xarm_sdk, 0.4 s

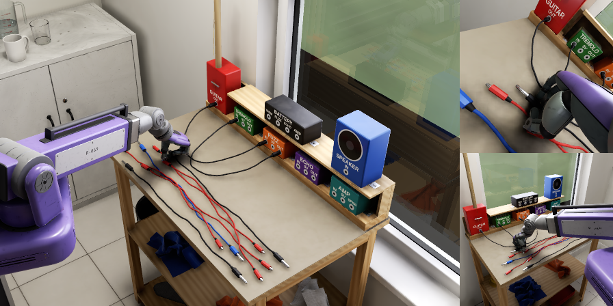R 487 377 839, -12 -1 -99, 91 40 -12, 6, tips 17 29 104, 18 65 105, 6 36 86, -9 32 78, -18 33 70. Base. Camera 227 -1182 2053, 22 76 -61, 96 -28 0
arm.set_servo_cartesian([487.4, 377.2, 838.8, -173.2, -2.1, 113.7])
arm.set_gripper_position(59)
arm.move_thumb(17.3, 29.3, 104.2)
arm.move_index(17.8, 65.2, 104.9)
arm.move_middle(6.2, 36.2, 86.5)
arm.move_ring(-8.6, 31.5, 78.5)
arm.move_little(-18.3, 32.5, 70.4)
base.move(0.0, 0.0, 0.0)

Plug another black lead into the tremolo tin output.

arm.set_servo_cartesian([487.1, 377.2, 834.3, -173.8, -2.1, 113.8])
arm.set_gripper_position(3)
arm.move_thumb(17.3, 34.3, 104.1)
arm.move_index(18.5, 56.8, 103.3)
arm.move_middle(6.0, 36.2, 86.0)
arm.move_ring(-8.5, 31.2, 77.8)
arm.move_little(-17.8, 32.7, 70.5)
